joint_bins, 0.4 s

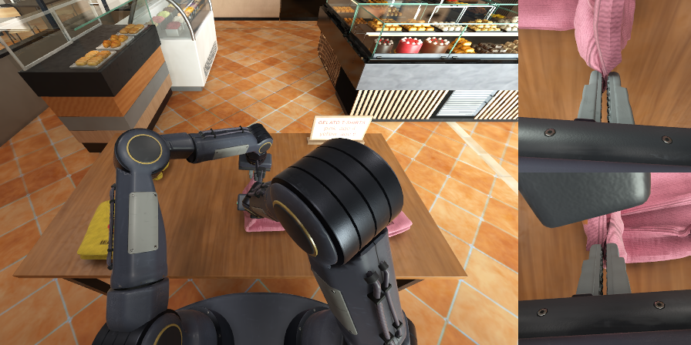R joints -66 47 -37 117 -22 9 60, 441 17 977, 48 8 -87, 1 -100 -9, 4. L joints -4 61 36 75 -66 69 -123, 579 24 974, 20 9 -98, -1 100 9, 5. Torso joints 581. Base. Head 0 49. Camera 51 1 1593, 66 0 -75, 0 -100 0

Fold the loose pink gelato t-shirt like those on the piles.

156 135 128 147 123 81 119 6 108 155 120 106 118 135 137 15 128 128 128 128 128 128
